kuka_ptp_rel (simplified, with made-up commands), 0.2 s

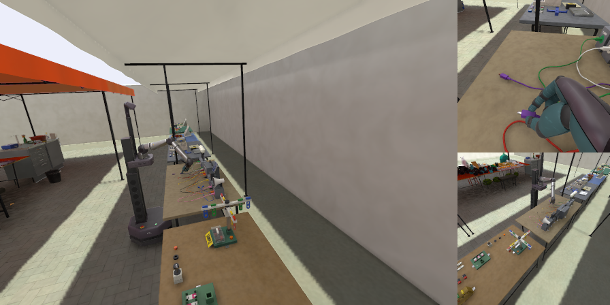R joints 17 77 -28 60 50 98 -119, 464 -166 57, -54 12 -83, 22 98 0, 0, tips 13 36 124, 16 57 125, 7 44 66, -10 41 58, -21 40 53. Torso joints 752. Base. Camera 386 -2406 882, 28 92 -27, 95 -31 -5

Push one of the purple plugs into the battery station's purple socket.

PTP_REL {A1 2.48, A2 0.20, A3 0.15, A4 -3.97, A5 2.03, A6 1.56, A7 4.83}
GRIP(0.4)
SET_middle({middle_x 0.0, middle_y 0.1, middle_z -1.5})
SET_little({little_x -0.4, little_y 1.3, little_z -1.1})
